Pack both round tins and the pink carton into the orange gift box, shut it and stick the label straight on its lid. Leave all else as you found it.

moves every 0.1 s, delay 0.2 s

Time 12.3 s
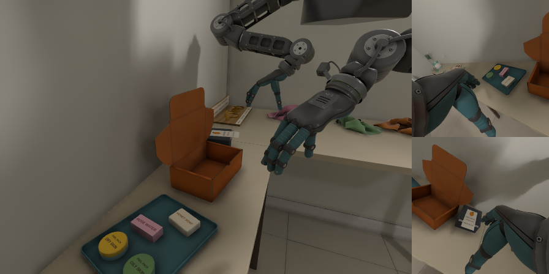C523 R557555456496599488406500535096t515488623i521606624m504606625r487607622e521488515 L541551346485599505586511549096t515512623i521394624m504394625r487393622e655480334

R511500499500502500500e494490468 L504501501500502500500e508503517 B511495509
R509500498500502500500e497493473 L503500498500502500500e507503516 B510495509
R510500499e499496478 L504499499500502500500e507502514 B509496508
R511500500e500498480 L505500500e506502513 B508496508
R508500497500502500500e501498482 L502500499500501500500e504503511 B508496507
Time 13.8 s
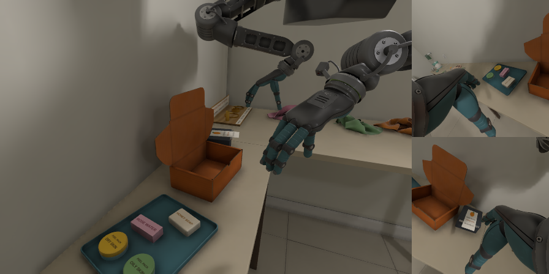C523 R556555456496599488406500535096t515488623i521606624m504606625r487607622e504483485 L541551346485599505587511549096t515512623i521394624m504394625r487393622e658483360

B501499501
hold
hold
R500500499
hold
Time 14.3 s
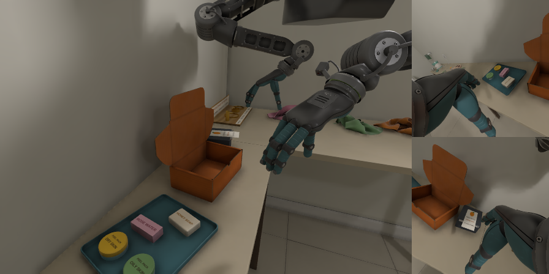C523 R556555456496599488406500535096t515488623i521606624m504606625r487607622e504483484 L541551346485599505586511549096t515512623i521394624m504394625r487393622e658483362

hold
hold
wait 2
Li501500500r500508501
Li502500500m501500500r500538496
Lm502500500r502563471
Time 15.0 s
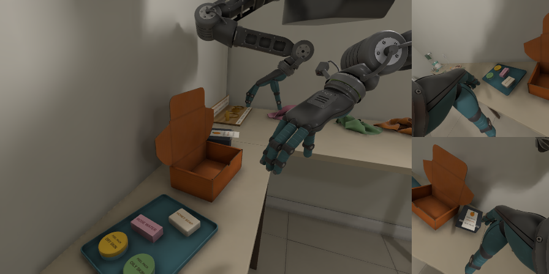C523 R556555456496599488406501535096t515488623i521606624m504606625r487607622e504483484 L541551346485599505586511549096t515512623i521394624m504394625r487393622e658483362

Li502500500r502553450
Lr503527454
Lr501505473
Lr500500491
Lr500499496
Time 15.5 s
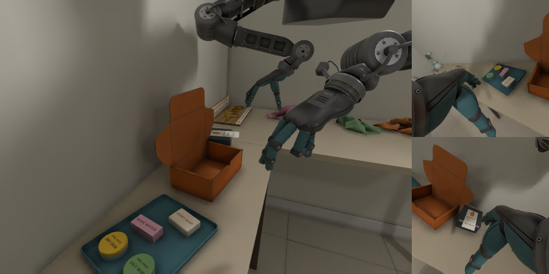C523 R556555456496599488406501535096t515488623i521606624m504606625r487607622e504483484 L541551346485599505586511549096t515512623i524395624m506394625r490460573e658483362

L495502499500501500500t500489501i500515501m500512500
L487505499500502499500t500488501
L474509497499504499500t500487501m500512500r500500499
L462513497499506498500t500495500
L453516495499507498500t500496500i500502500m500502500
